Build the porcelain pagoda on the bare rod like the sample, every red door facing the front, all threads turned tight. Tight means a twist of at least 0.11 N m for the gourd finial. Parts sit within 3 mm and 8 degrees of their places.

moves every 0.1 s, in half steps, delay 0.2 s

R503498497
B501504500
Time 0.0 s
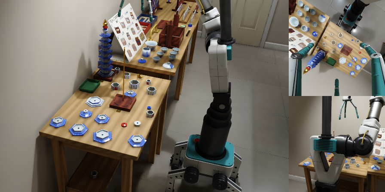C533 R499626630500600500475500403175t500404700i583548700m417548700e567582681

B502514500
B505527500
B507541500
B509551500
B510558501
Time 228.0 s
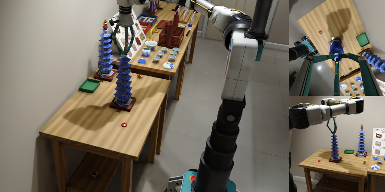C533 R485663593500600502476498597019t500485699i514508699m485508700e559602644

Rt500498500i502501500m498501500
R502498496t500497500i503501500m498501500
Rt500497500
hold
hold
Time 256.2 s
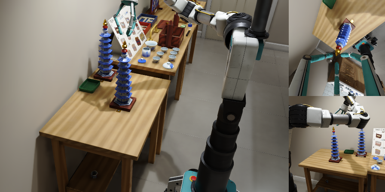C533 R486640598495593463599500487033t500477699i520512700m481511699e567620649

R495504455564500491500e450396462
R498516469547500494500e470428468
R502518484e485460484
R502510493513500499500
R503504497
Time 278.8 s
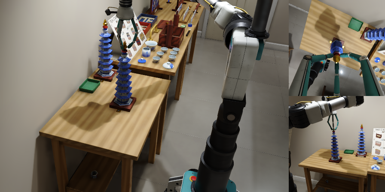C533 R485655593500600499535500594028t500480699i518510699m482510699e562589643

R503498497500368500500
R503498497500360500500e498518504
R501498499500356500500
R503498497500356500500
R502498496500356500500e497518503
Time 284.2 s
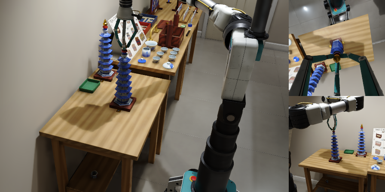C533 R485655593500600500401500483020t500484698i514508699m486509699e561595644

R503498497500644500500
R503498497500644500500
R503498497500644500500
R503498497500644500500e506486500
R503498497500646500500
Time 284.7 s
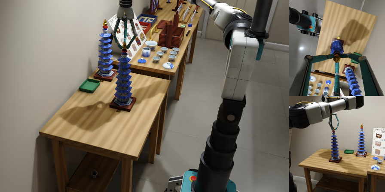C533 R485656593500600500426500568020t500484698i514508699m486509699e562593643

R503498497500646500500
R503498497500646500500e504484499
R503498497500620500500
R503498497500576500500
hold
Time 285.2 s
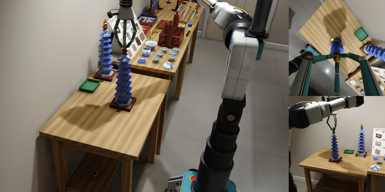C533 R485656593500600499526501597020t500484698i514508699m487508699e562589643

R503498497500514500500
hold
hold
hold
Rt500513496i482491493m516489493
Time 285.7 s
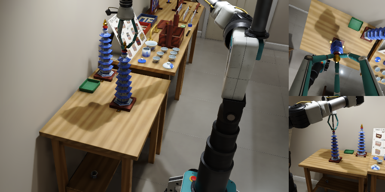C533 R485656593500600499542501591021t500483698i515508699m486509699e563589643

Rt500504499i494497498m506496498
Rt500499500i501500500m499500500
Rt500499500i501501500m499501500
R500498497t500499500i501501500m498501500
Rt500499500
R500498497500492500500
R502496496500454500500
R502496496500412500500i502501500m498501500
R503496497501378501500e496514501
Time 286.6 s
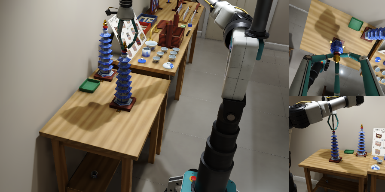C533 R485656593500600499529501596026t500480699i517509699m484510699e562589643

R501498499501362501500t500499500
R501498499500358500500m499500500
R503498497500356500500t500499501i500501500m499500500e497518503
R501498499500356500500t500499501
R502496496500356500500
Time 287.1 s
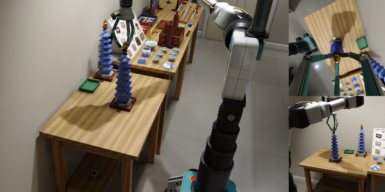C533 R485656593500600500447500585029t500479699i519510699m482511699e562592643

R502498496500354500500e496516501
R500496497500354500500
R501498499500354500500
R503498497500356500500e500514503
R503498497500356500500
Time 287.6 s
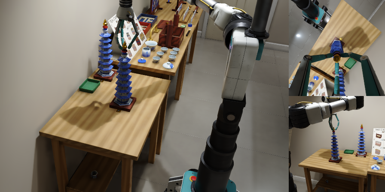C533 R485655593500600500400500499030t500479700i518511699m482511699e561595644

R502496496500356500500
R502496496500356500500e500516503
R501498499500354500500
R501496499501354501500
R501496499501354501500e499512501
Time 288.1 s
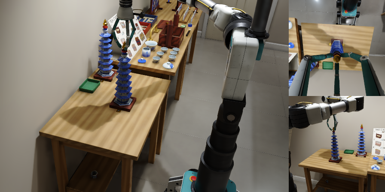C533 R485655593500600500448500415030t500479700i518511699m482511699e560598644

R503498497500356500500
R502498496500356500500
R502498496500356500500e499510501
R502498496500356500500
R502496496500354500500
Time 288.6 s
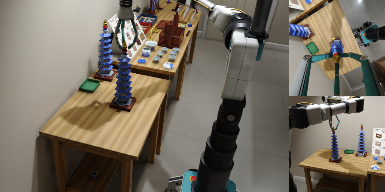C533 R485655593500600500545500411030t500479700i518511699m482511699e560601644

R503498497500354500500
R501498499501354501500e504510504
R501498499501362501500
R503496497500400500500
R502498496500444500500
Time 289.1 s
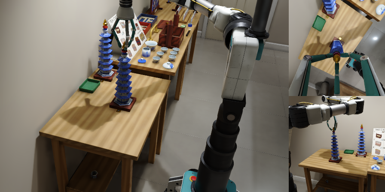C533 R485655593500600500600500500030t500479700i518511699m482511699e559602644

hold
Rt500503500i498499500m501499500
R503496497t500505500i496498500m503498500
Rt500505500i496498500
Rt500501500i496497500m503498500
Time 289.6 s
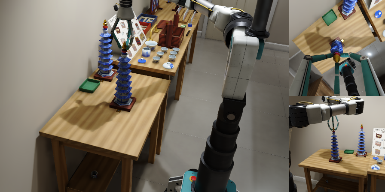C533 R485655593500600500599500516026t500481700i517510699m483510699e559603644

Ri496497500m504498500
Rt500505499i496497499m504498499
Rt500514496i487493495m512493495
Rt500520493i478488490m521488491
R503498497500508500500t500521492i477487489m523486490
R503498497500546500500
R503496497500588500500t500519493
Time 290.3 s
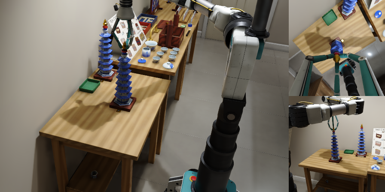C533 R485655593500600500599500515020t500484699i513508699m486509699e559603644

R503496497500622500500m522485490
R503496497500636500500
R502496496500642500500
R502498496500644500500
R502498496500644500500
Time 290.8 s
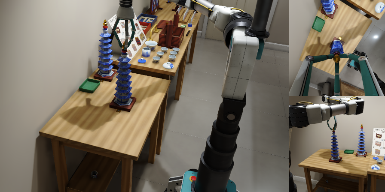C533 R485655593500600500581500442019t500484699i513508699m486509699e559603644

R502496496500644500500
R502496496501644499500
R502496496501646499500
R502498496500646500500e510464499
R501498499500646500500
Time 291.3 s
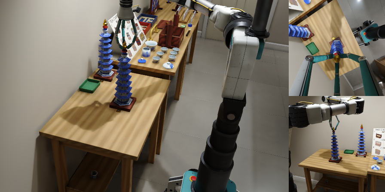C533 R485656593500600500504500400019t500484699i513508699m486509699e559602644

R501496499500644500500
R501496499500644500500
R501496499500644500500m521484490e508486503
R501498499500646500500
R501498499500646500500
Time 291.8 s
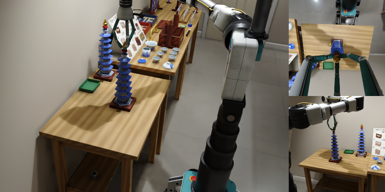C533 R485656593500600500417500444019t500484699i514508699m486509699e560597644

R501498499500646500500e507486502
R501498499500644500500
R501496499500640500500
R501498499500622500500
R503496497500602500500
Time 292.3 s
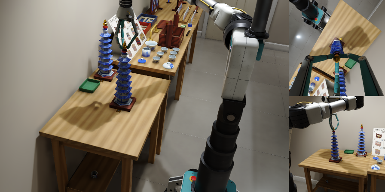C533 R485656593500600500413500550019t500484699i514508699m486509699e561593643

R503496497500586500500e503492500
R503496497500578500500i475489489m520483490
R503496497500576500500
R501496499500576500500i474491490m518482491
R500496497501576499500e501492499
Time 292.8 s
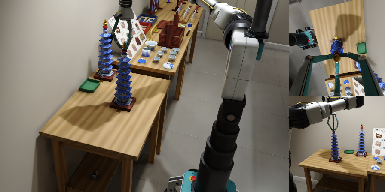C533 R485656593500600499460501592020t500484699i516506699m488510698e562592643

R500496497501570499500i472493489m516480491
R500496497501552501500
Ri471495489m515478490
hold
Ri471497490m514475491
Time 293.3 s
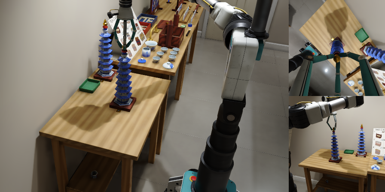C533 R485656593500600500500500600019t500484699i516504698m489512698e562590643

hold
Ri471499490m514474490
hold
R503498497500504500500i470499490m513472490
R503498497500520500500
R503498497500540500500
R503496497501554499500t501519494i471500490e503494500
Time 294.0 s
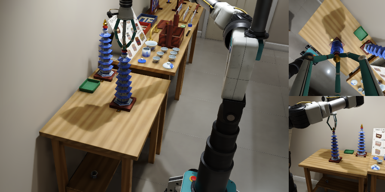C533 R485656593500600500503500600019t500484699i514506699m488511699e562590643

R503496497501558499500
R503498497500544500500t501519493i470501490
R507498496500526500500
Rt501520493i488487494
R500498500t501522492i513490504m518491492
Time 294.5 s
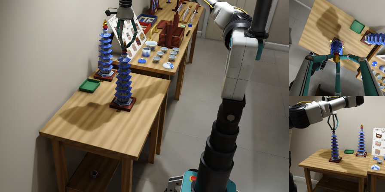C533 R485656593500600499534500594019t500483699i495515694m486506698e562589643

Rt500521494i503482500m518507497
Rt500520493
Rt500518494i500490499m510500497
Rt500507497i510495503m500506501
Rt500496500i522502507m489513505
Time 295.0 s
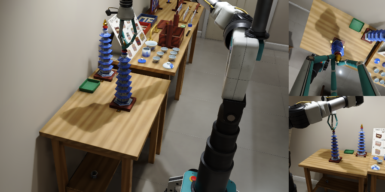C533 R485655592500600499537501593017t500487699i487513691m493489694e562589643

Rt500492501i527505508m485515506
Rt500492500i531506508m485516505
Ri532506508m497513502
Rt500499500i516495502m503508500
Ri502493500m504503500
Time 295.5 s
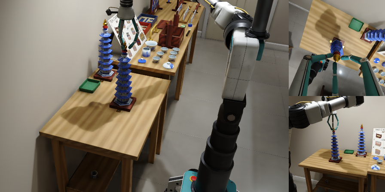C533 R485656594500600499538500593036t500477699i519518700m477508700e563589643

Ri496494499
Ri495498499
R500496497500482500500
R500496497500448500500e503504503
R501498499500418500500i499500500
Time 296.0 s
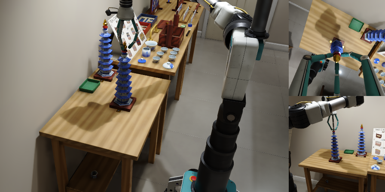C533 R485656593500600500535500594032t500478699i520511700m481511700e562589643

R503498497500400500500
R503498497500394500500
R502496496500392500500e500510503
R500498497500410500500
R500498497500442500500
